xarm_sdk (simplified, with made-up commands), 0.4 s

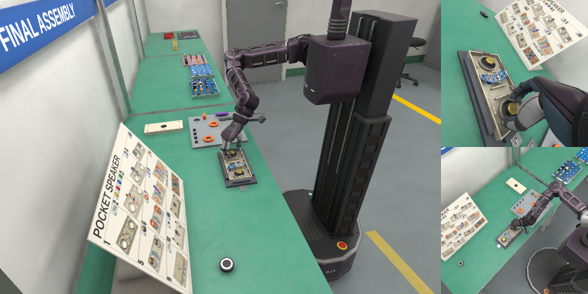R 445 86 26, 0 1 -100, 85 53 0, 37, tips 13 14 105, 20 64 106, 5 64 105, -8 34 52, -18 32 48. Base. Camera 590 924 624, -10 -82 -56, -99 15 -5
arm.set_servo_cartesian([445.0, 85.7, 26.0, 179.7, -0.2, 122.1])
arm.set_gripper_position(390)
arm.move_thumb(13.0, 14.5, 104.8)
arm.move_index(20.0, 63.9, 105.5)
arm.move_middle(5.2, 64.3, 105.2)
arm.move_ring(-8.3, 33.7, 52.2)
arm.move_little(-18.3, 32.4, 48.0)
base.move(0.0, 0.0, 0.0)

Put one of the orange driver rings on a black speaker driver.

arm.set_servo_cartesian([445.2, 85.6, 35.1, 179.7, -0.2, 122.1])
arm.move_thumb(13.2, 13.8, 104.7)
arm.move_index(20.0, 63.7, 105.5)
arm.move_middle(5.2, 64.1, 105.2)
arm.move_ring(-8.2, 33.5, 54.9)
arm.move_little(-17.5, 32.5, 50.0)
